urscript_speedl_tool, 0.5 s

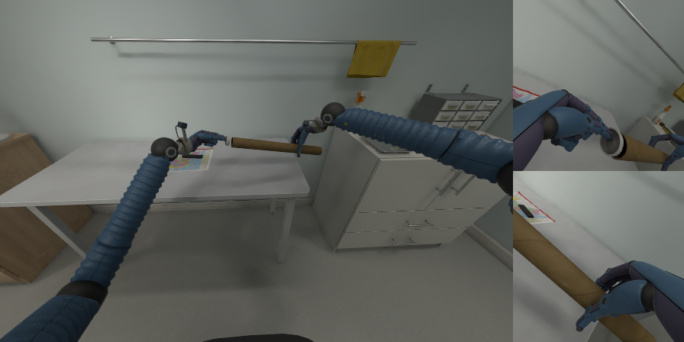R 196 398 728, -26 97 -6, -25 -1 97, 44, tips 15 12 146, 23 71 143, 6 71 143, -11 73 137. L -131 316 668, 95 21 23, 24 0 -97, 0, tips 17 -40 143, 15 -52 143, 6 -36 77, -9 -36 58. Camera 541, 0 58 81, 100 -1 0

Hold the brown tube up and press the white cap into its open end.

speedl(in_tool([0.000, 0.000, 0.000, 0.00, 0.00, 0.00]), a=5) # right
rq_move(191) # right
set_thumb([0.000, 0.000, 0.000]) # right
set_index([0.000, 0.000, 0.000]) # right
set_middle([0.000, 0.000, 0.000]) # right
set_ring([0.001, 0.002, 0.002]) # right
speedl(in_tool([-0.008, 0.004, 0.027, 0.00, 0.03, 0.01]), a=5) # left
rq_move(255) # left
set_thumb([0.000, 0.000, 0.000]) # left
set_index([0.000, 0.000, 0.000]) # left
set_middle([0.000, 0.000, 0.000]) # left
set_ring([0.000, 0.000, 0.000]) # left
